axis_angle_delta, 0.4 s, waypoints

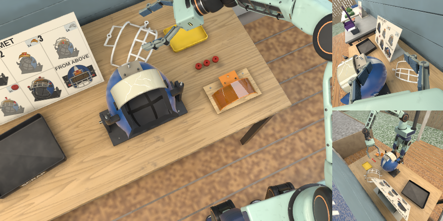R 677 261 1033, 16 81 -56, 98 -20 -1, 108. Base. Camera 115 367 1976, 30 -9 -95, -29 -96 0

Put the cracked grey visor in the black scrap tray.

position: -14.6 5.9 4.5; rotation: -0.02 0.02 1.00 18.8; gripper: 13.7
base: 0.0 0.0 0.0
